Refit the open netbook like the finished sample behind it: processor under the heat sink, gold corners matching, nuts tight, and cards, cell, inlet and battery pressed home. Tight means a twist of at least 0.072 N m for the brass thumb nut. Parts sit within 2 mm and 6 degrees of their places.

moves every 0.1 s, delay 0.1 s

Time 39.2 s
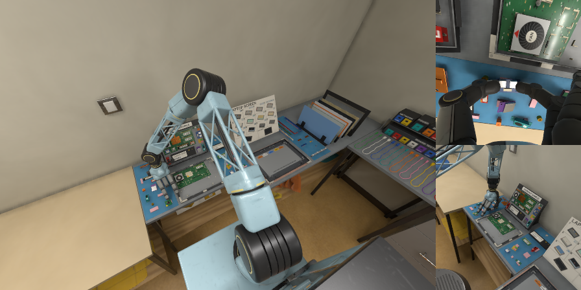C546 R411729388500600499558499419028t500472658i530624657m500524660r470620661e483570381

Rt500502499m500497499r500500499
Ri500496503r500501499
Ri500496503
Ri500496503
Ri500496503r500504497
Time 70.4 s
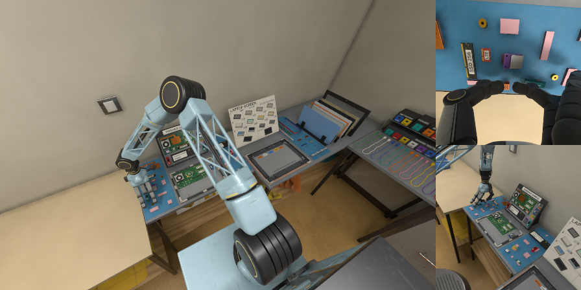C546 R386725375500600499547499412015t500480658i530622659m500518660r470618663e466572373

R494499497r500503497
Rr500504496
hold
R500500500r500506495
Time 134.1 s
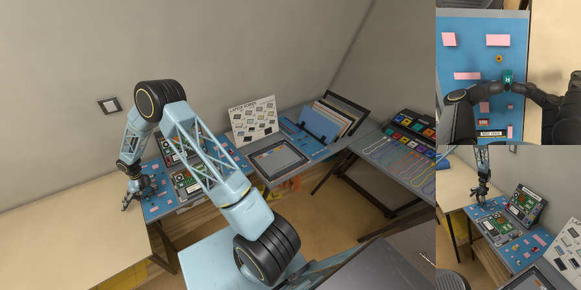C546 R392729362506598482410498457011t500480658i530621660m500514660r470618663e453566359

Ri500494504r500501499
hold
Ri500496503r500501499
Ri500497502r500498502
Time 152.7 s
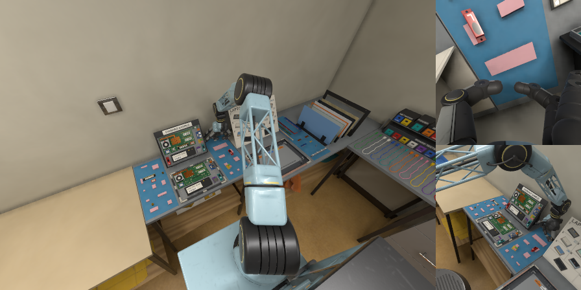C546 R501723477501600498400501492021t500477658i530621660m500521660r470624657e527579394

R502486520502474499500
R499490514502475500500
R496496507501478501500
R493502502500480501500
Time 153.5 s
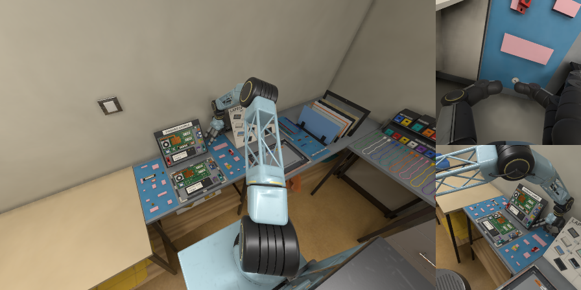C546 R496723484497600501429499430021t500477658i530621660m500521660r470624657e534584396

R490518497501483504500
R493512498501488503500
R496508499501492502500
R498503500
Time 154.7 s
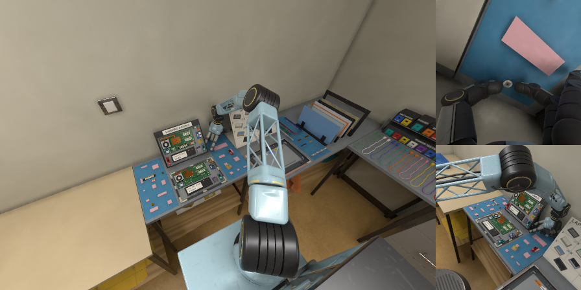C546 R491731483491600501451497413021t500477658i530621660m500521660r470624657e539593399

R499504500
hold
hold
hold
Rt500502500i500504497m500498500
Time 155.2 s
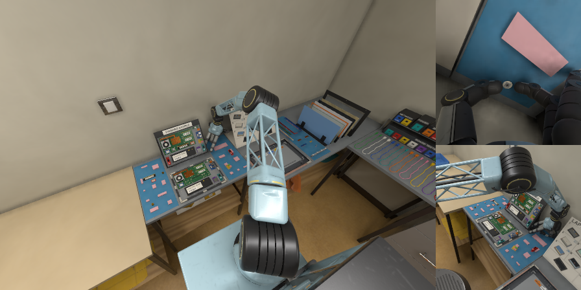C546 R490733483490600501452496412021t500477658i530621660m500521660r470624657e538595399

Rt500505500m500495500
R500499500m500495500
Rt500504500m500495500
Rt500503500m500495500
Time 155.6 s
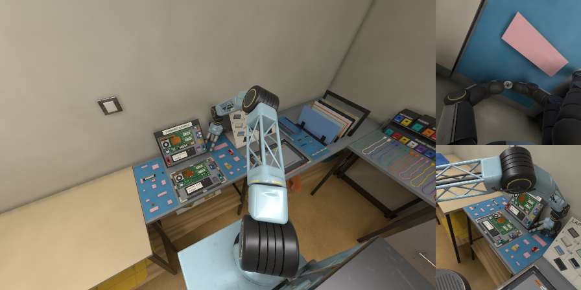C546 R490733483490600501452496412013t500481658i530624657m500517660r470624657e538595399

Rt500499500m500499499
Rt500499499i500496503m500498498r500497503
Ri500494505r500495505
Rt500502499i500494505m500497499r500494505
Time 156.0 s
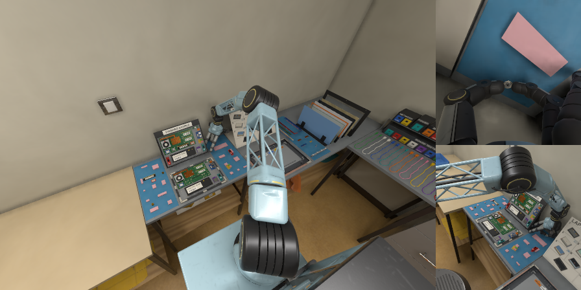C546 R490733483490600501452496412012t500480658i530622659m500516660r470623658e539595399

Ri500495504m500498500r500498502
Rr500499501
Rr500498501
Rt500501500i500498501m500497499r500499500
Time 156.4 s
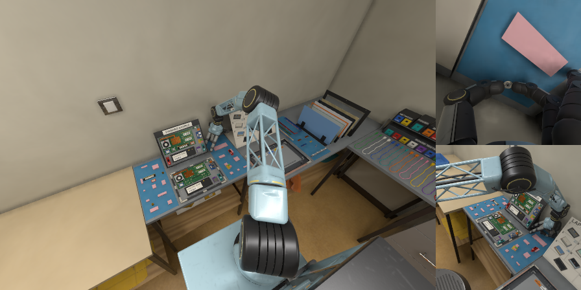C546 R490733483490600501452496412012t500481658i530617663m500516660r470620661e538595399

hold
R500499500i500499501r500498501
R501497500
R503495498
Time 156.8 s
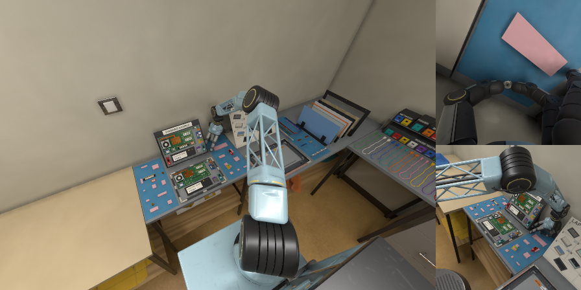C546 R490733483490600501452496412012t500480658i530616664m500515660r470617663e539595399

R506493495500501500500
R511494493500506500500
R515495491501511499500
R520494487501516499500
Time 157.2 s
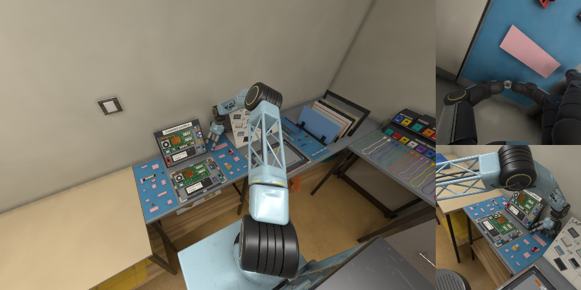C546 R494730481491600502447497415012t500480658i530616664m500515660r470616664e540591398

R523491483501519499500
R524492482500518498500
R521494484500513498500
R513497486500503499500
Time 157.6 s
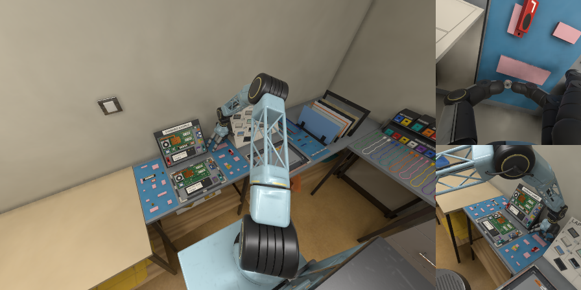C546 R503727474494600505427499432012t500480658i530616664m500515660r470616664e541579394

R507498486499495499500
R501498487499491499500
R496499487499491499500
R492500483500494500500
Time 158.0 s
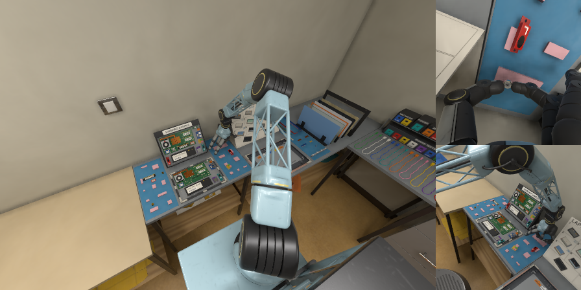C546 R506726468495600505432500427012t500480658i530616664m500515660r470616664e544574391

R488500478500496500500
R483499471499496500500
R479500467499495500500
R478501464499495501500
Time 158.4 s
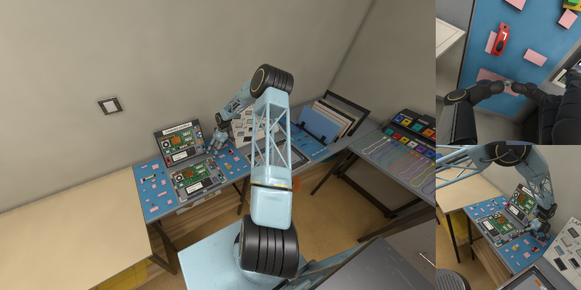C546 R500726457495600504437500422012t500480658i530616664m500515660r470616664e541570389

R478500463500495501500
R478500463500495501500
R477500463499495500500
R477500463499495500500
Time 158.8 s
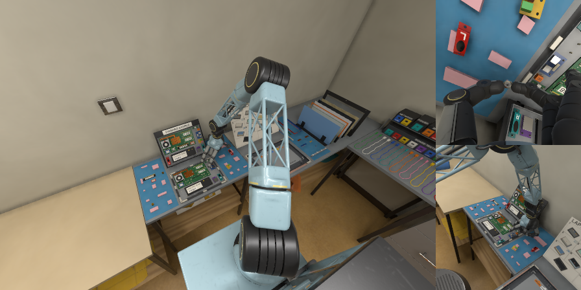C546 R490726442493600504443499418012t500480658i530616664m500515660r470616664e535563386

R477500464499495501500
R478500463499494501500
R478500464499495500500
R476500463499495500500
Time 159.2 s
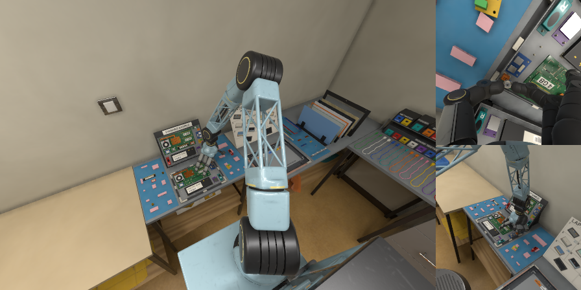C546 R480726425492600503450499413012t500480658i530616664m500515660r470616664e527557382

R475500464499496501500
R474501466500499501500
R472501468500502501500
R469501469499502500500
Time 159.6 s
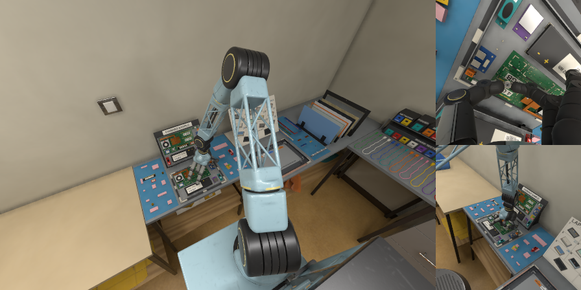C546 R468727410491600502453498412012t500480658i530616664m500515660r470616664e515553378

R471501469499503500500
R471502469499503501500
R471502470499502501500
R476503474500502500500
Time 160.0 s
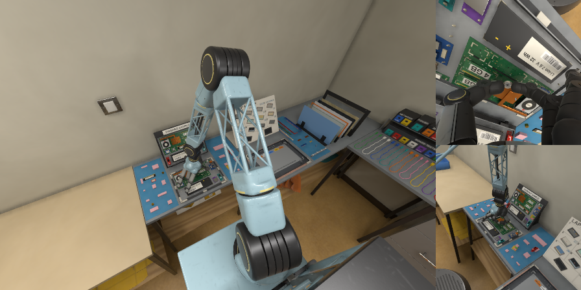C546 R456727397491600502449497414012t500480658i530616664m500515660r470616664e500550373

R480503479500502500500
R485503485
R491502491
R496501495
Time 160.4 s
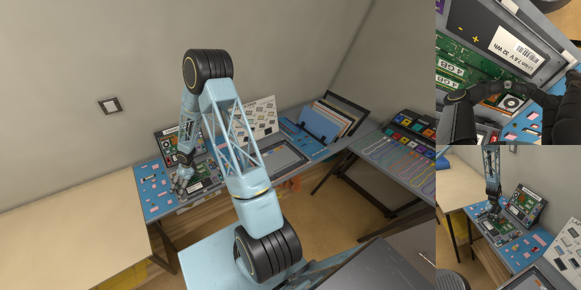C546 R448729389491600502447497415012t500480658i530616664m500515660r470616664e487550368

R499500498500501500500
hold
hold
R500502500500501500500
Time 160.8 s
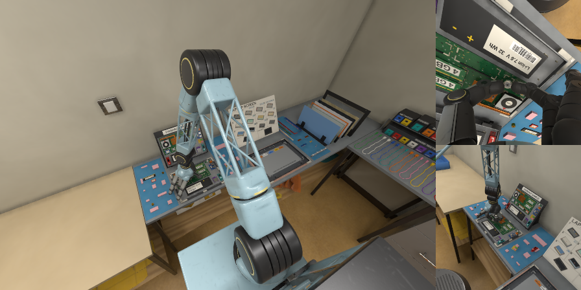C546 R447729388491600502447497416012t500480658i530616664m500515660r470616664e486550368

R500503501500502500500
R500504501500502500500
R500504500500502500500
R500504500
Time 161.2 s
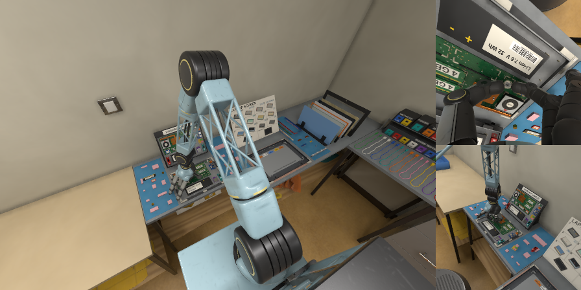C546 R447730388491600502444497417012t500480658i530616664m500515660r470616664e485550368

R499503500
R500502500
R500501500
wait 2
Rm500499500
R500500500t500499500m500499500
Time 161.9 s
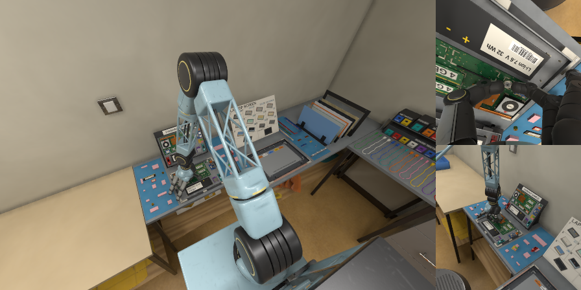C546 R447731388491600502444497417012t500480658i530616664m500515660r470616664e483551368

Rm500501500
hold
Rt500498500m500502500
Rt500498500m500502500
Rm500502500
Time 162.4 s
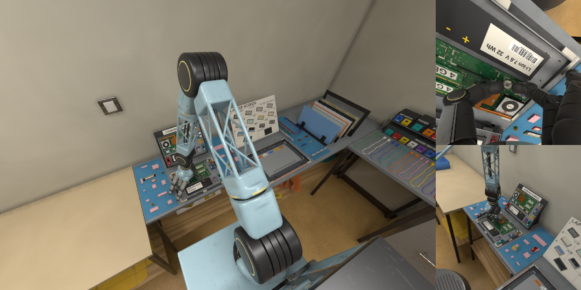C546 R447731388491600502444497417015t500479658i530616664m500517661r470616664e484551368

hold
Rm500501500
R500499500
R500498500
R500497500
R500497500i500504497m500501500r500504497
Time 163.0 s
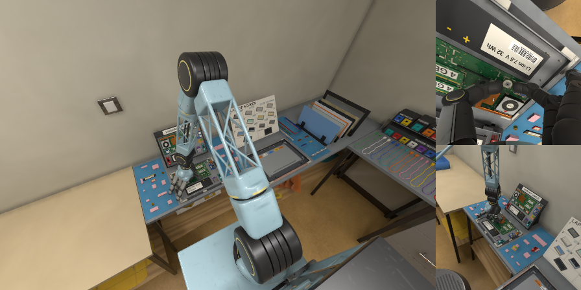C546 R447731388491600502444497417017t500478658i530616664m500518661r470616664e484551368

R500497500t500501500i500506495r500506495
Ri500507495r500507495
Ri500505496r500505496
Ri500503497r500503498
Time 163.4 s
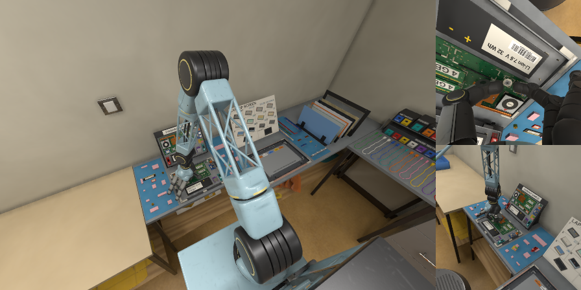C546 R447730388491600502444497417017t500479658i530623658m500519661r470623658e484550368

Rr500502499
Ri500501499
R500499500500500498500t500504500m500496500
R500500500499500496500t500505500m500494500
R500500499497500495500t500505500
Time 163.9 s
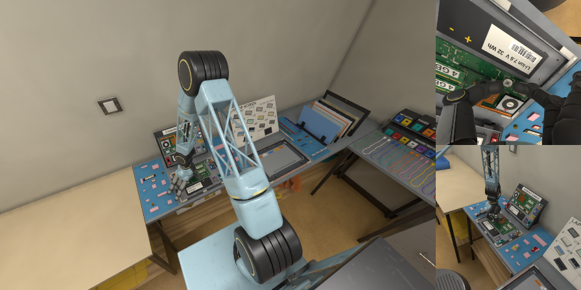C546 R447730388492600502444497417016t500479658i530625657m500519661r470623658e484550367

R500501500497500495500t500504500m500494499
R500501500498500496500t500504500m500494499
R499502499t500504500m500494500
R500504500t500504500
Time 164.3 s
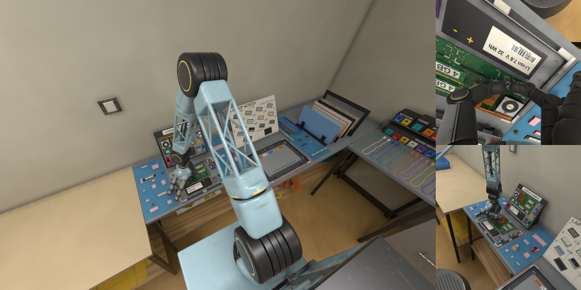C546 R447730388499600499444498417003t500485658i530625657m500511660r470623659e483552368

R501506500t500504499m500497500
R500507500t500500499m500499499
R500509500t500500499i500498502m500498499r500501499
R500509500i500497503
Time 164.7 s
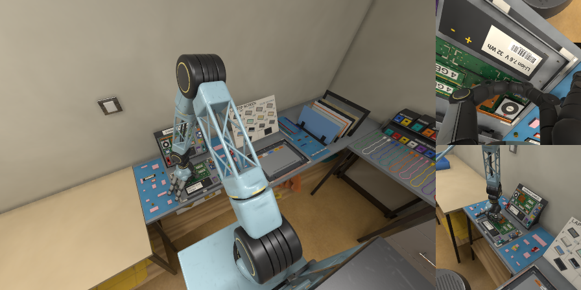C546 R447731388499600499444498417000t500487658i530625657m500508660r470623659e482553369

Rr500500499
R500508500i500499501r500500499
hold
hold
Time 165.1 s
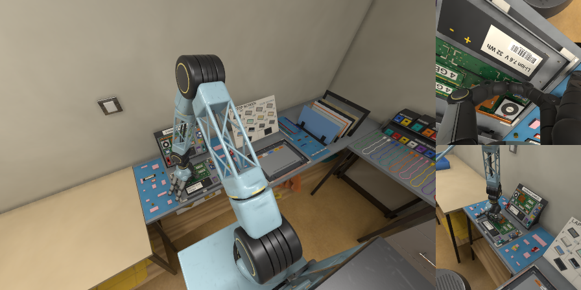C546 R447732388499600499444499417000t500487656i530622659m500508658r470619662e482553369

R500501500t500500501m500499501r500503497
R500494500t500497502i500501499m500503502r500506495
R500490500t500494501i500502498m500508501r500508493
R499488499t500494501i500502498m500510501
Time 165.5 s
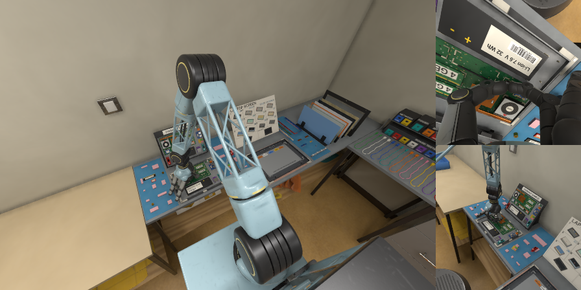C546 R447731388499600498444498417000t500486657i530623659m500508660r470617664e483552368

R492493494499497500500i500503497m500507500
R483498487499494500500r500505496
R475500481499491500500
R468500475498489500500i500504496
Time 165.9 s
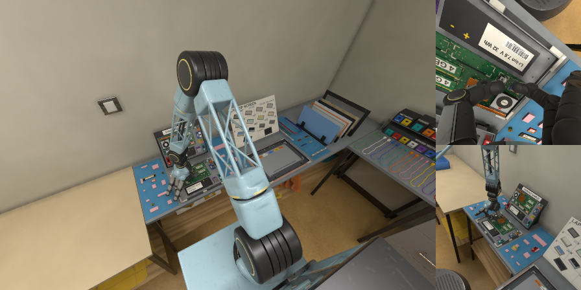C546 R444728385499600498448498415014t500481658i530622660m500517660r470622660e483550367

R463500471498487501500r500501499
R460501468498486501500
R458501466498485501500
R458500467498485501500
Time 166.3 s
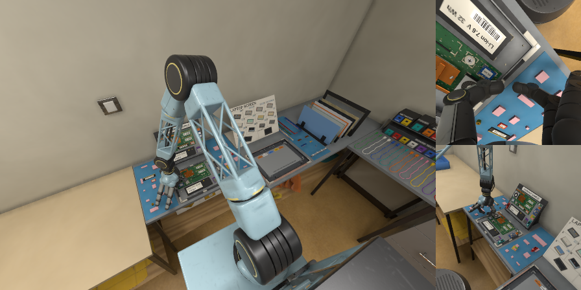C546 R428728373499600495465495407015t500480658i530622659m500518660r470625657e475553364

R461500469498486501500
R463500471498487501500
R469500475499489501500
R475500481499492501500
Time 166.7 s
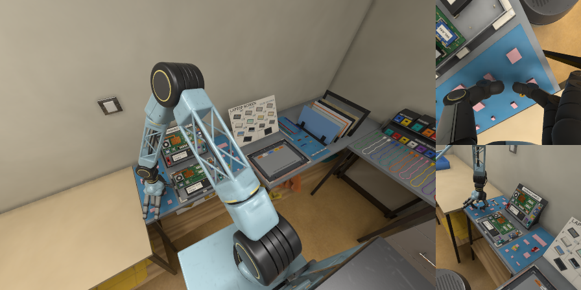C546 R411728359500600492486492401015t500480658i530622659m500518660r470625657e466556362

R483500486499494500500
R489501492499496500500
R494500496
hold
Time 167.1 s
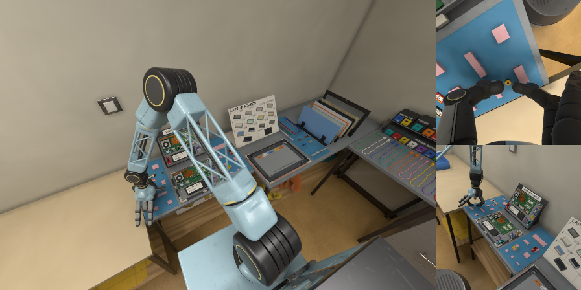C546 R402728353501600491496491401015t500480658i530622659m500518660r470625657e461559360

hold
hold
R501504500
R501508500500499501500
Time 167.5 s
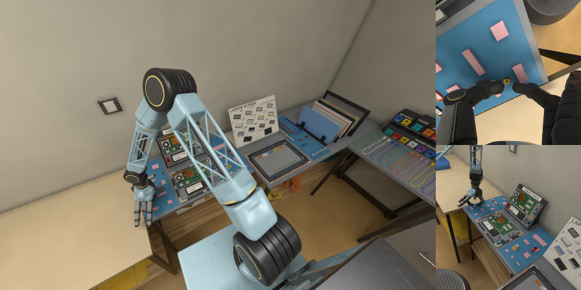C546 R402728352500600491496491401015t500480658i530622659m500518660r470625657e461559361

R500509501
R500507500500500500500
hold
hold
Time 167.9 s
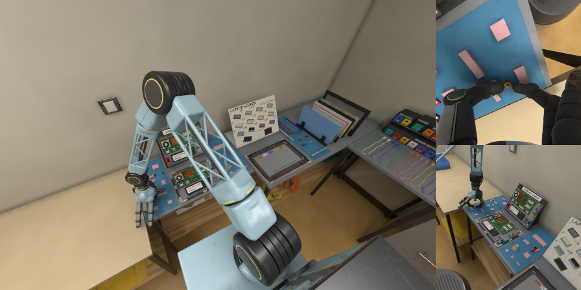C546 R402732352500600491497491401015t500480658i530622659m500518660r470625657e460561361

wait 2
Rt500502500i500503497m500498500
Rt500505500m500495500
Rt500505500
Rt500505500i500503497m500495500
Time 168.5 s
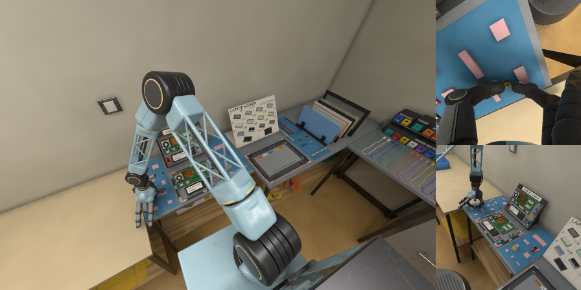C546 R402731352500600491497491400009t500483658i530621660m500515660r470625657e459561361

Rt500504500m500495500
Rt500499499m500499499
Rt500500499i500501499m500497498r500497503
Rt500502498i500499500m500496497r500495504
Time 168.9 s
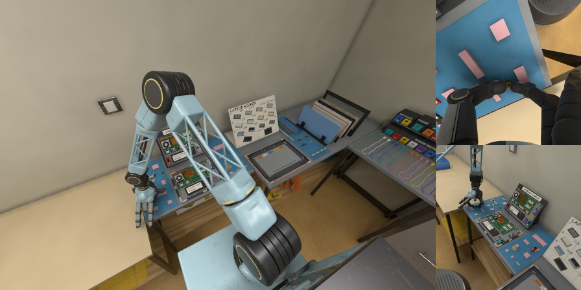C546 R402731353500600491497491400006t500484658i530621661m500513661r470625657e460561361

Ri500499501m500496499r500495504
Rr500496503
Rt500502499i500502499r500494504
Rr500494504
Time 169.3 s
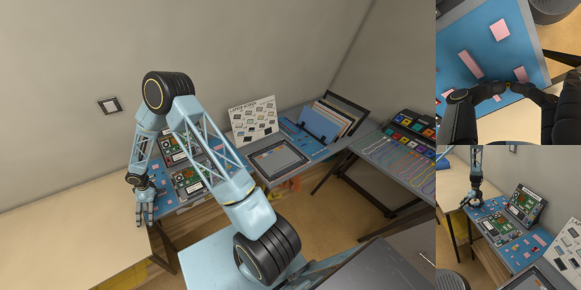C546 R402731352500600491497491400006t500484658i530618663m500513661r470619662e459561361

hold
Ri500498501r500498502
R500499500
R500497500i500496503
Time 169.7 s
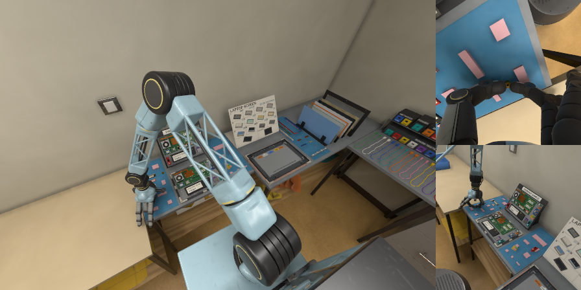C546 R402731353500600491497491400006t500484658i530617664m500513661r470614665e459561361

R500493500
R501490501
R503486504500498500500
R507484508500494500500
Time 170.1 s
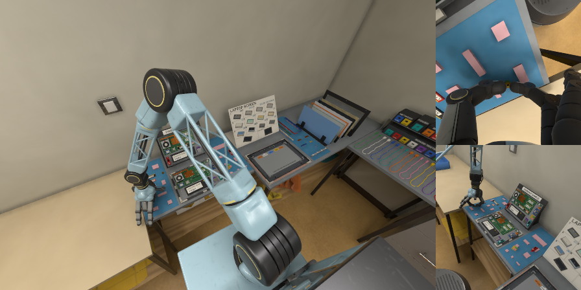C546 R402728353500600491497491400006t500484658i530614666m500513661r470613666e461560361

R515488518500488500500
R523495527500481500500e527501519
R530500536500476500500e532505524
R533500538499474500500e536507527
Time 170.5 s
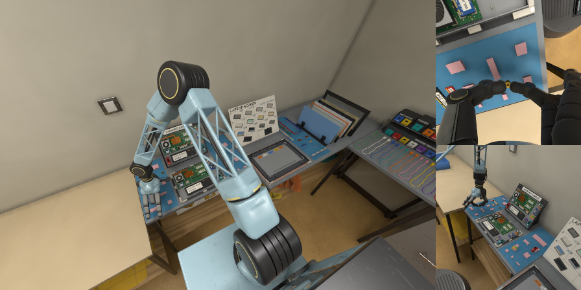C546 R410724362502600491519491402006t500484658i530614666m500513661r470613666e470557365

R534500540500473500500e538507526
R534500540500473500500
R534500540500473500500
R534500540500473500500
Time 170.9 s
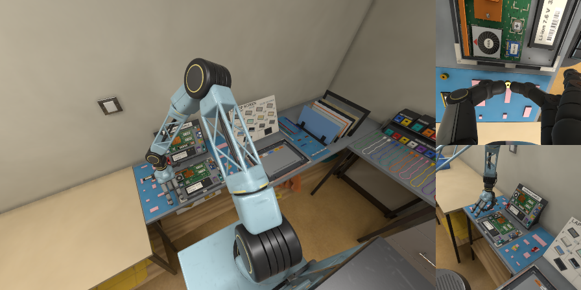C546 R425724379505600492557491418006t500484658i530614666m500513661r470613666e487560377

R532500537501474500500
R530500534501476500500
R525500529500480500500
R520501523500484499500
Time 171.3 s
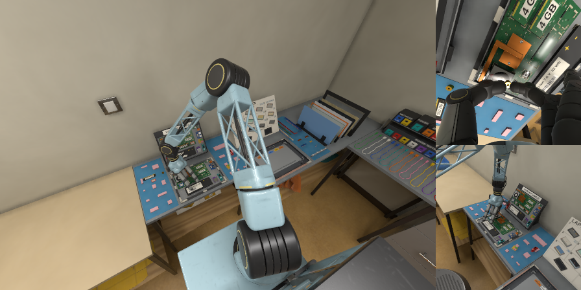C546 R438724395507600494584491446006t500484658i530614666m500513661r470613666e503564384

R512503515501490499500
R506505507501495500500
R503504502
R501502500
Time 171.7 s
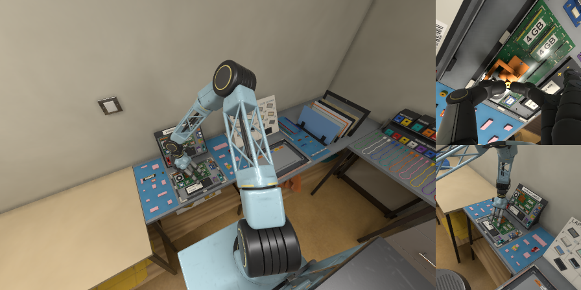C546 R443725401507600495590491458006t500484658i530614666m500513661r470613666e509566386

hold
hold
R500501501500500499500
R499503501501500498500
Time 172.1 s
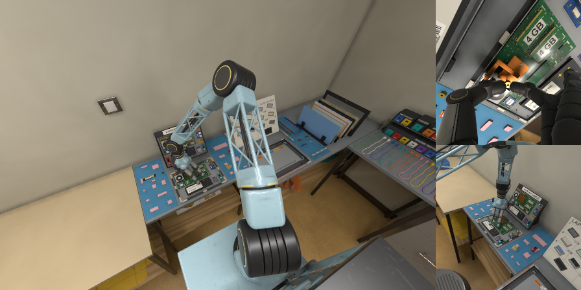C546 R443726401508600496590491457006t500484658i530614666m500513661r470613666e509566386

R498504500
R499504500
R501503501
R500503501
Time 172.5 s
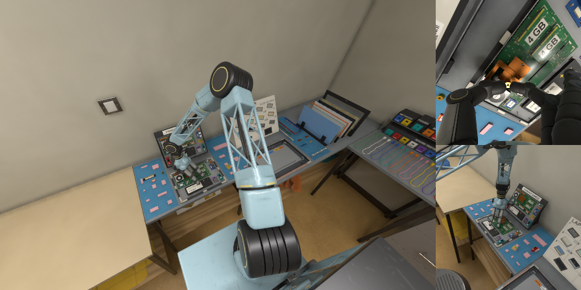C546 R443728401509599496590490457006t500484658i530614666m500513661r470613666e506567387

R500502500
hold
hold
R500501499499504499500t500503499m500493496
R500500499498512498500t500506497i500497502m500489493r500496502
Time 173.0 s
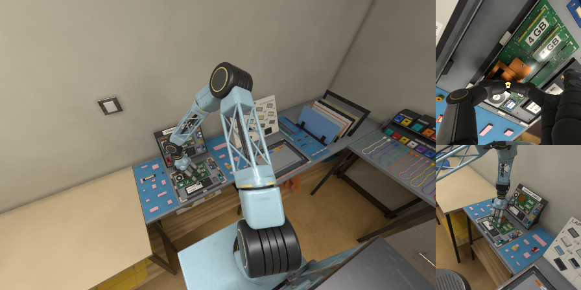C546 R443728401509600496590490457006t500484658i530614666m500513661r470613666e506568387

R500500499498529499500t500507497i500494504m500487492r500493504
R500500499499545500500i500492505r500492505
R500500499500553500500i500492505r500492505
R499500499500555500500i500492505m500487491r500492505
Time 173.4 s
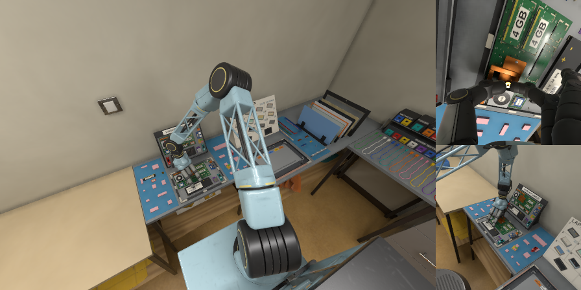C546 R443728401508599490565488425006t500484658i530609669m500513661r470607670e505567386

R499500499500556500500i500493504r500492504
R499500499500556500500
R499500499500555500500r500496502
R498500499500555500500i500497501r500497501
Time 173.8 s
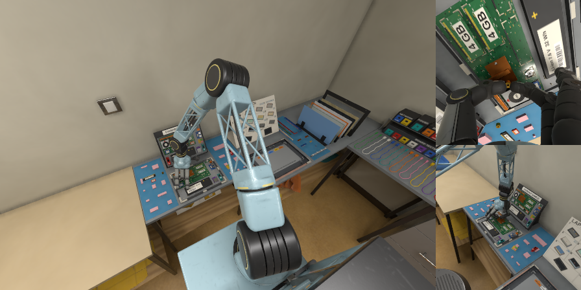C546 R443728400499599488486488402006t500484658i530600674m500513661r470598675e501562382

R498500500500556500500
R498500500500557500500
R498500500500558500500i500497501m500486491
R498500500500558500500
